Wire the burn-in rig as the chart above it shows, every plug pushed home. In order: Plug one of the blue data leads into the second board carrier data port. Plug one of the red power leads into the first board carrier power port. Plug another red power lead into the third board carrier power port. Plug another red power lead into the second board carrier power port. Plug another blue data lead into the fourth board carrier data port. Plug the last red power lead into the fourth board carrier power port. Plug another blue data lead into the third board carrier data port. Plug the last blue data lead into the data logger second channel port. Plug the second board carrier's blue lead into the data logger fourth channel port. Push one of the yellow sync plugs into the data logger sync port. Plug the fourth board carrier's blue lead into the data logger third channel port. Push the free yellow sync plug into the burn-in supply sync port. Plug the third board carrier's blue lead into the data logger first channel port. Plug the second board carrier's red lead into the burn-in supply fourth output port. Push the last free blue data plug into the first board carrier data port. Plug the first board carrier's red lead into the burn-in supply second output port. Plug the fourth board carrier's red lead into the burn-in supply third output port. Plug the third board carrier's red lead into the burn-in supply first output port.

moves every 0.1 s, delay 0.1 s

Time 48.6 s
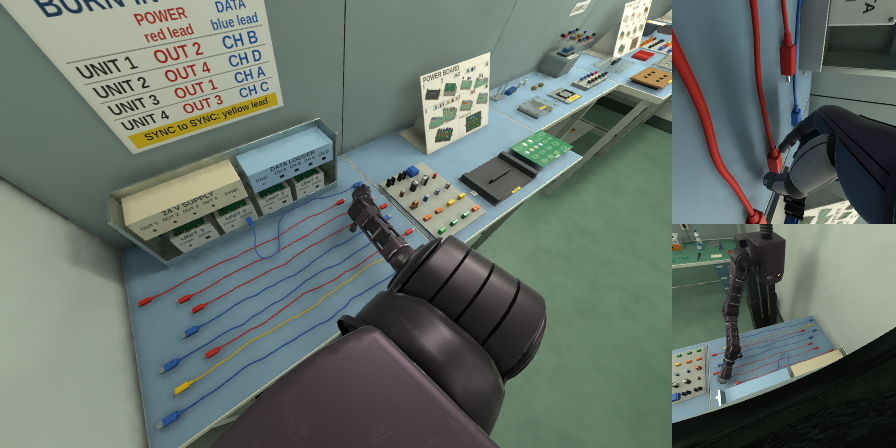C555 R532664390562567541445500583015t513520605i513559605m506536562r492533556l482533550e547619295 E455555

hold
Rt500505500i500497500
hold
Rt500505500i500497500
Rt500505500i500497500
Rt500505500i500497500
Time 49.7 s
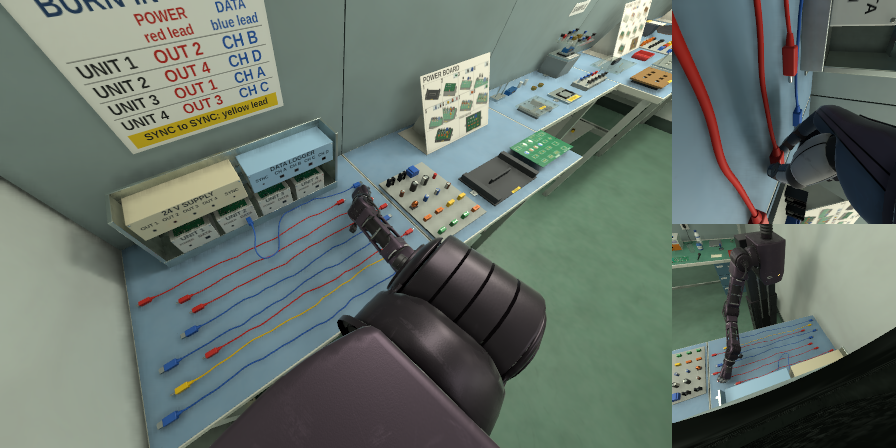C555 R531664390562567541445500583002t513530605i513553605m506536562r492533556l482533550e547619295 E455555

Rt501511495i501490496m500500498r500500498l500500498
Rt501515494i502486495m500500497r500500497
R499497499l501500498
R498493499i502486495m500500497r500500497l501500498
R496487498
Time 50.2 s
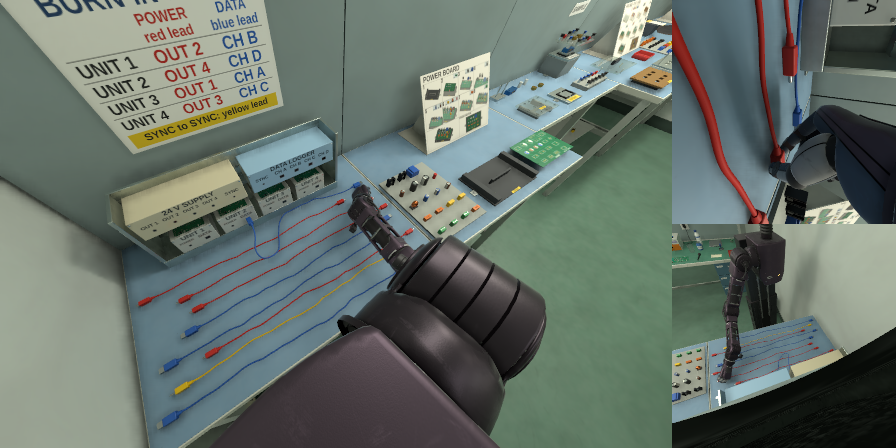C555 R531663390562567541445500583000t513532604i513552605m506536560r492533553l482533548e547619295 E455555

R494479495t502514495m500500497r500500498l500500498
R484476489500496500500r500500498l500500498
R470477482499490499500
R460481476498486498500m500500497r500500498l500500498
R455485473498484498500
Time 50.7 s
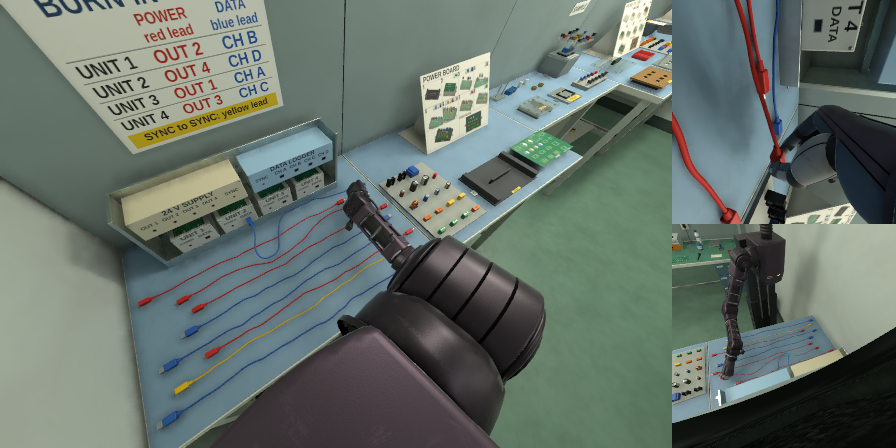C555 R522653385558567546437501578000t513532604i513552605m506536556r492533550l483533545e550619292 E455555

R454489472498483498500e503500498
R454490472498483498500m500501498r499501499l500501499e501499500
R456491472498484498500
R454492472498483498500
R454493471498483498500
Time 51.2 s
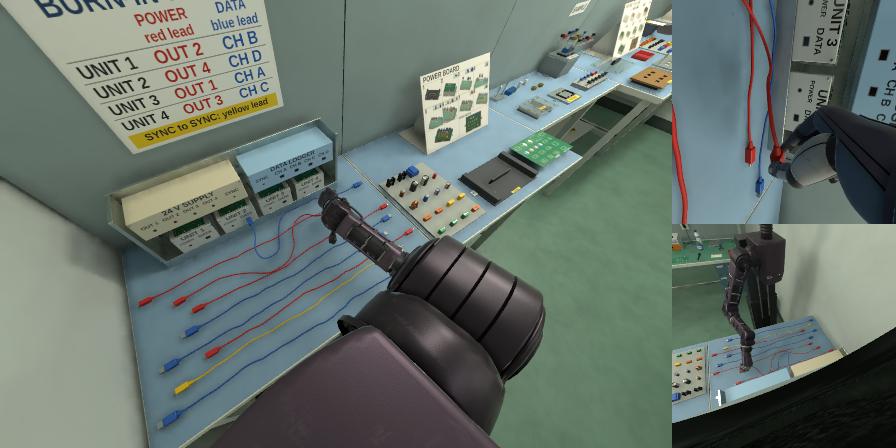C555 R497647370545567560417507555000t513532604i513552605m506537553r492534548l482534544e549619291 E455555

R455495471498483498500r500501499l500501499
R455496470498483498500
R456498471499484498500
R456499471499484498500
R456499470499483497500
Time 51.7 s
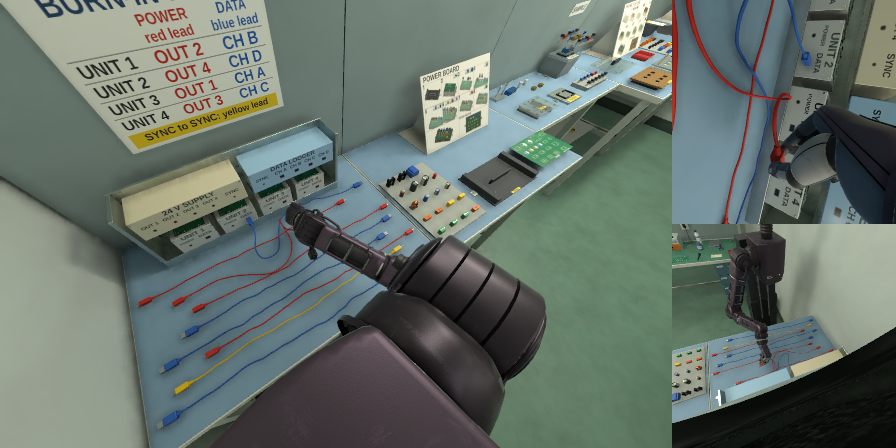C555 R475645357529567568405511529000t513532604i513552605m506537553r492535547l482535543e543621292 E455555

R455499469499483497500
R455500470499483498500
R455500471499483498500
R455499472499483498500
R454498473499483497500
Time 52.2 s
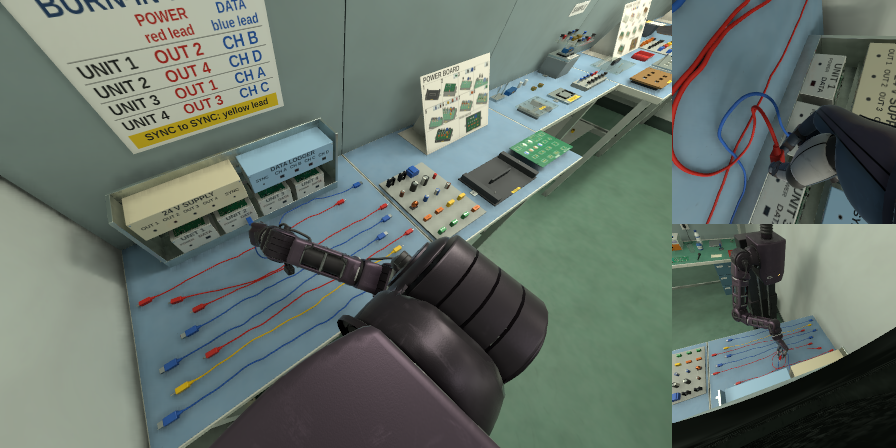C555 R449645340508567574402517496000t513532604i513552605m506537553r492535547l482535543e529622295 E455555

R454498475500484497500
R453497475500484498500
R453497475500483498500
R452497476500483498500
R453496477500483497500e464485513
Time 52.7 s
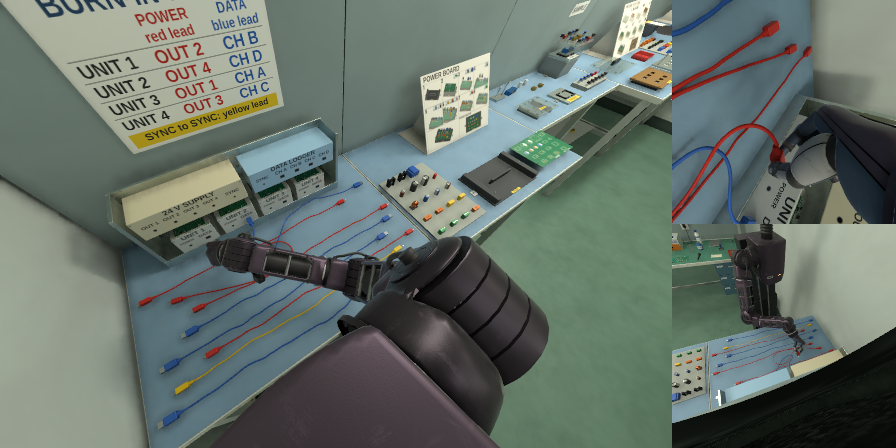C555 R423644327489567574408522466000t513532604i513552605m506537553r492535547l482535543e511619297 E455555

R455497480501484497500e465482514
R459499487500487498500
R467501495500490499500
R480503504
R490504507
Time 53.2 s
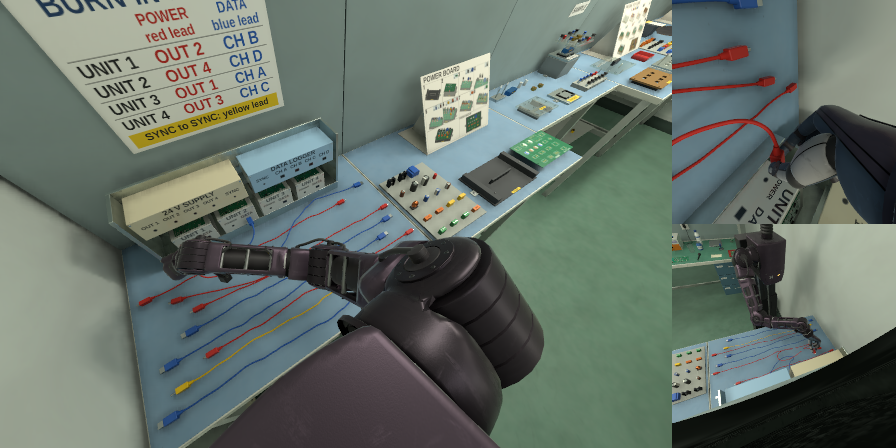C555 R402643320475567570420526446000t513532604i513552605m506537553r492535547l482535543e495611301 E455555

R496502504
hold
R501499499
hold
R499504502
R496512507
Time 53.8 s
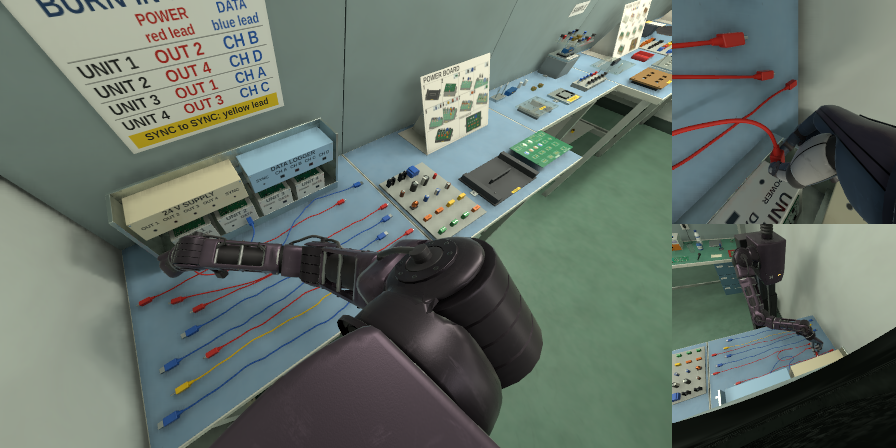C555 R400644322475567570420526446000t513532604i513552605m506537553r492535547l482535543e494610302 E455555

R493516509
R493514510
R494509509
R495504507
R496500504
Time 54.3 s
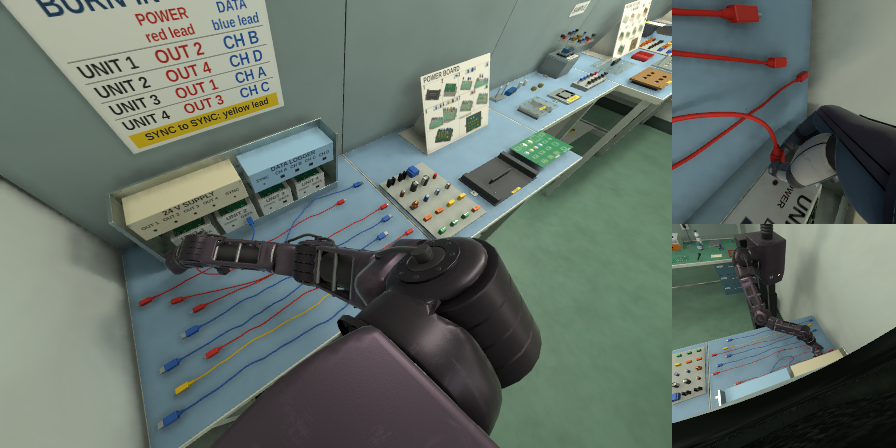C555 R397651327475567570420526446000t513532604i513552605m506537553r492535547l482535543e490608302 E455555

R498499502
hold
hold
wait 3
R501500498
hold
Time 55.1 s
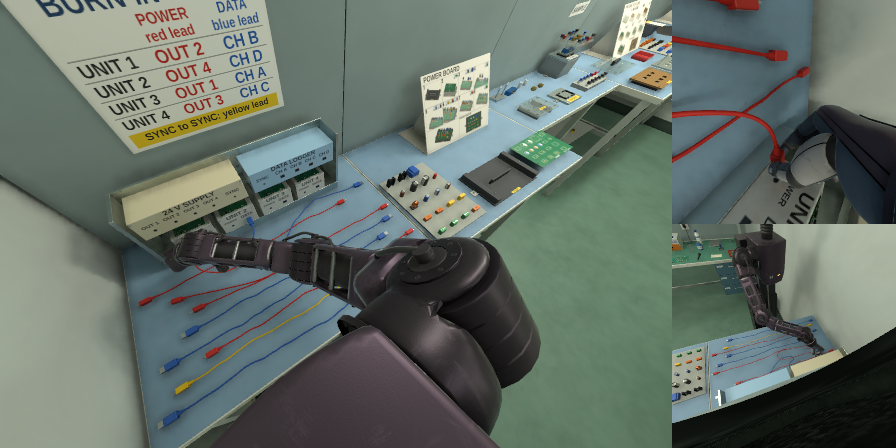C555 R396651328475567570420526446000t513532604i513552605m506537553r492535547l482535543e490607302 E455555

Rt501513495i503485495r500501499
hold
hold
R499499500501498501500
R498499501502497501500
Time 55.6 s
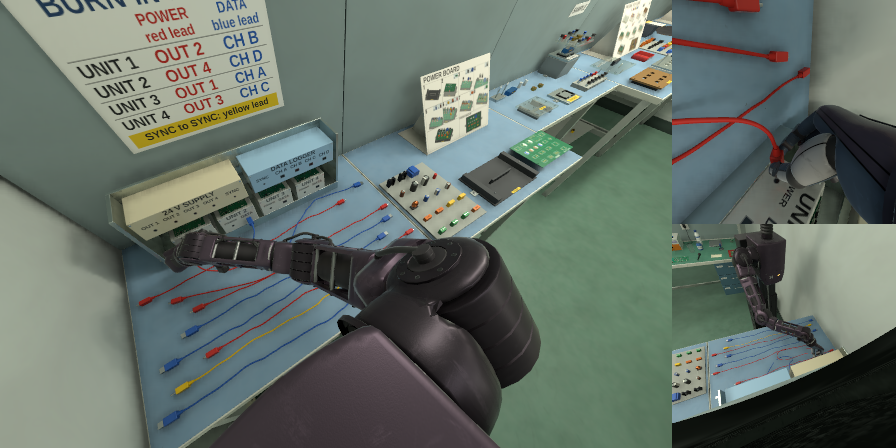C555 R396651328474567570420526446000t512532604i514552605m506537553r492536547l482535543e490608302 E455555

R498500502501498501500
R498500501
R498499501499501499500
R498499500498503499500
R498499501
